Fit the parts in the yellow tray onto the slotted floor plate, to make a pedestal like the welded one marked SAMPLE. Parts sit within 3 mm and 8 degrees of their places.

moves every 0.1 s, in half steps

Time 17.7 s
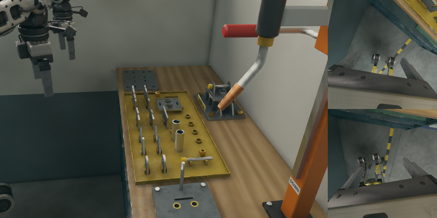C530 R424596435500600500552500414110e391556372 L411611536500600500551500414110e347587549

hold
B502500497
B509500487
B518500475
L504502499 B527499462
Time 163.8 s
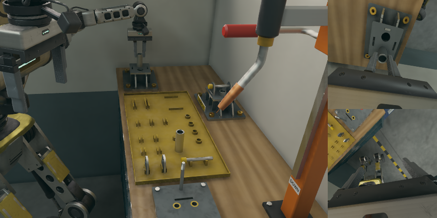C530 R448569373500600500473500404110e380529354 L476637604500600500401500487027e407592583

L500510500
L500510500
L500510500
L500510500
L500510500
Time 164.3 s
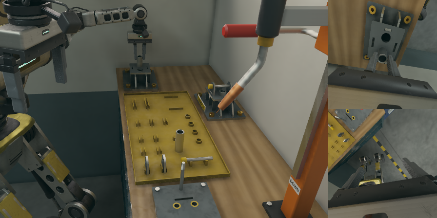C530 R448569373500600500473500404110e380529354 L476640604500600500401500487027e407592583

L500510500
L500510500
L500510500
L500510500
L500510500
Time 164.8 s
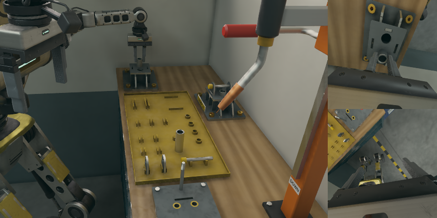C530 R448569373500600500473500404110e380529354 L476643603500600500401500487027e406592583

L500510500
L500508502
L500508502
L500510500
L500510500
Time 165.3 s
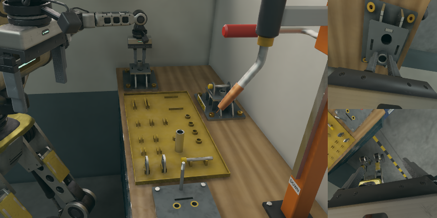C530 R448569373500600500473500404110e380529354 L476646604500600500401500487027e406592583

L500508500
L500504500
hold
hold
L500500500500500500519
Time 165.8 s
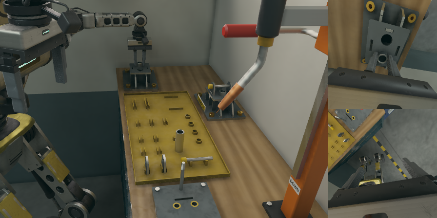C530 R448569373500600500473500404110e380529354 L476647604500600500401500487027e406592583

hold
hold
hold
L500496500e502508500
L500480500
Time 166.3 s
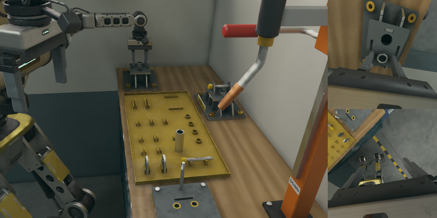C530 R448569373500600500473500404110e380530354 L476647604500600500401500487046e406593583

L501462496
L506454481
L513458458
L523476427
L531494399
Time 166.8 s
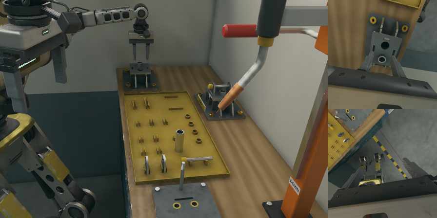C530 R448569373500600500473500404110e380530354 L478637597501600500401501486046e408592583

L535500383
L538500372498498500500e540494499
L538500368e556496495
L538500370
L540500370500498500500
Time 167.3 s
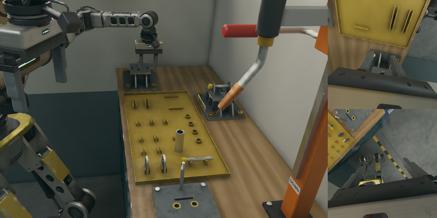C530 R448569373500600500473500404110e380529354 L488637564501600500401501486046e420589582

L540502368
L540500370
L538500370
L538500370498498500500
L540500370
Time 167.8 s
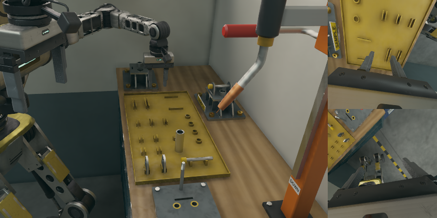C530 R448569373500600500473500404110e380529354 L499637524500600500401500484046e446583573

L540500370
L540498370e592478416
L538498370e585480407
L540498370500498500500e577486395
L540500370e567492391
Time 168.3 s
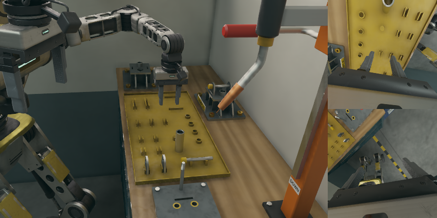C530 R448569373500600500473500404110e380530354 L510637488499600500401500483046e471579548

L538500374e554494388
L532500391
L525502414
L517504445
L511510474
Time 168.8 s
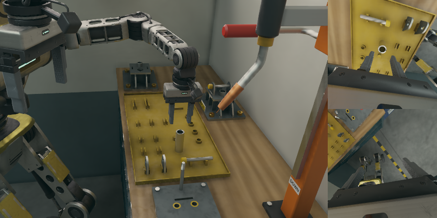C530 R448569373500600500473500404110e380530354 L518638462499600501401499483046e481579523

L505518491
L502520498
L500514502
hold
hold
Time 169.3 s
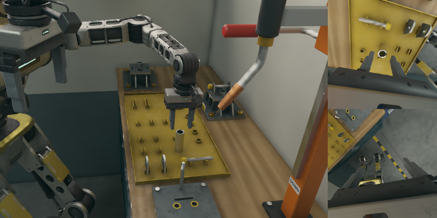C530 R448569373500600500473500404110e380530354 L518641461500600500401500483046e482581522

hold
L500506500
L500514500
L500526500
L500532500
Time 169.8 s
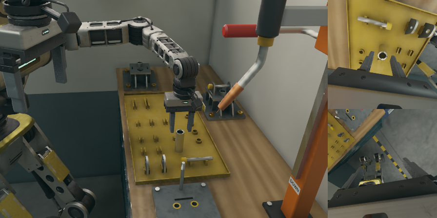C530 R448569373500600500473500404110e380530354 L518644461500600500401500483046e482582522

L500528500
L500518500
L500508500
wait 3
L500500500500500500460
L500500500500500500460
L500500500500500500460
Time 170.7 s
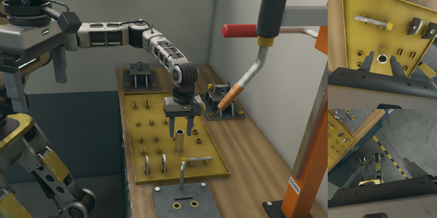C530 R448569373500600500473500404110e380530354 L518649461500600500401500483046e482584522

hold
hold
L500500500500500500490
L500490500500500500490
L500474500500500500490
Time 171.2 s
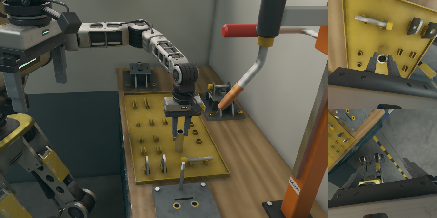C530 R448569373500600500473500404110e380530354 L518649461500600500401500483027e482584522

L501448504e497470506
L498420512e492456517
L490416532
L481434559502500500500
L473462586504500499500
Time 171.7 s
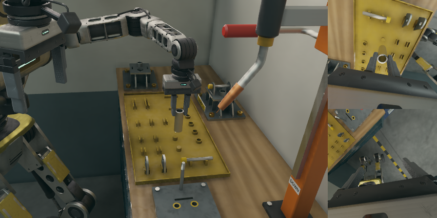C530 R448569373500600500473500404110e380530354 L516631468500600501401500483027e479575530

L466482609504502501500
L461496622e449500603
L461500624504502501500
L461500624
L462500626504500501500
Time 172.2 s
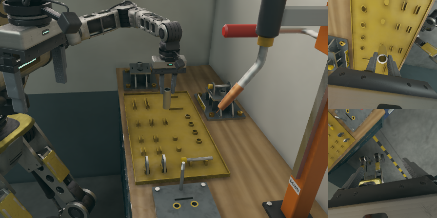C530 R448569373500600500473500404110e380530354 L506628500500600504401501485027e464577557

L460500626504500501500
L460500626506502501500
L461500624
L461500624504500501500
L462500626504500501500
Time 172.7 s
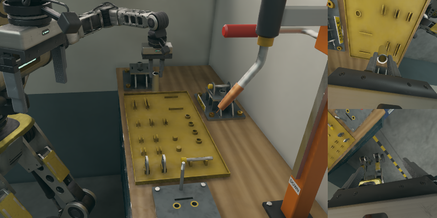C530 R448569373500600500473500404110e380530354 L495629534500600507401501485027e441584576

L462500626504502501500
L462500626504502501500
L461498624506502501500
L461498624e429526511
L461500624504500501500e440528506
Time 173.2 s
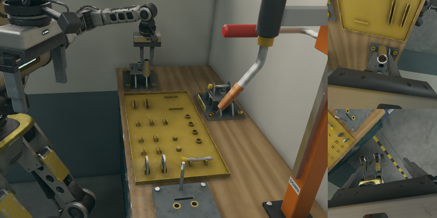C530 R448569373500600500473500404110e380530354 L485628568499599510401500487027e418591583

L466500611e448510505
L471500592e462494503
L480498565e476490501
L490498535e484492500
L496504515e494492501
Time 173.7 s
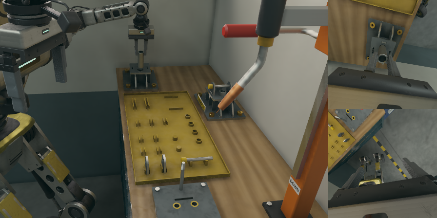C530 R448569373500600500473500404110e380529354 L478628589498599511401500486027e408591583

L499512504502500500500
L502510500
L502504500
L500500500
hold
hold
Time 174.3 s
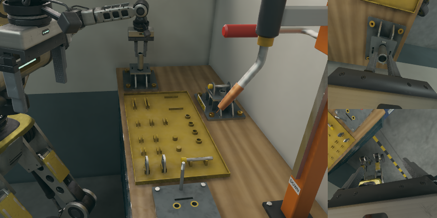C530 R448569373500600500473500404110e380530354 L478631590498599512401500486027e408590583

L500502500
L501506504
L499508504
L498508502
L500506498
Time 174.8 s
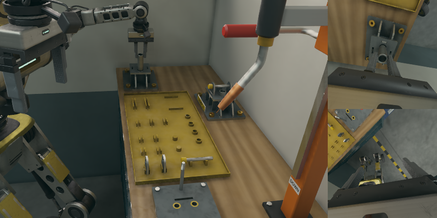C530 R448569373500600500473500404110e380530354 L477632591498599512401500486027e407590583

L501502496
L501502496498500500500
L500502500492500499500
L499504506488500498500
L499502508488500498500
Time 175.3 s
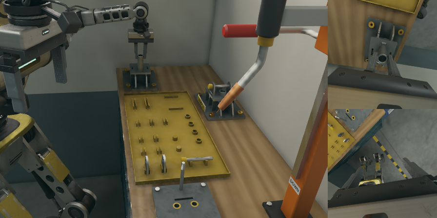C530 R448569373500600500473500404110e380530354 L477633591499600508401500486027e407591583

L499502506490500497500
L501504506492500497500
L501506504
L500508502498500500500
L500510500
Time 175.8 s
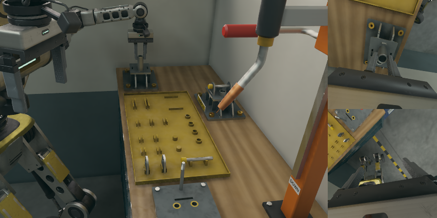C530 R448569373500600500473500404110e380530354 L477635592500600500401500486027e406591583

L500510500
L500510500
L500510500
L500510500
L500510500
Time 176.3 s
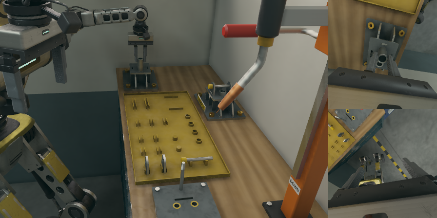C530 R448569373500600500473500404110e380530354 L477638592500600500401500486027e406591583

L500508500
L500508500
L500510500
L500510500
L500510500
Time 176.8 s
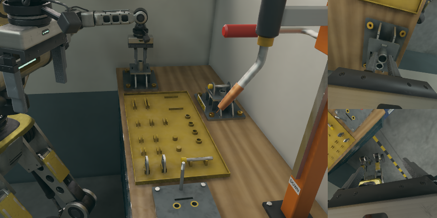C530 R448569373500600500473500404110e380530354 L477641592500600500401500486027e406591583

L500510500
L500510500
L500510500
L500510500
L500510500
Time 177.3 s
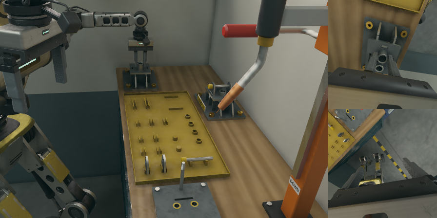C530 R448569373500600500473500404110e380530354 L477644592500600500401500487027e406591583

L500508500
L500508500e502506500
L500510500e502506500
L500508500e502504500
L500504500
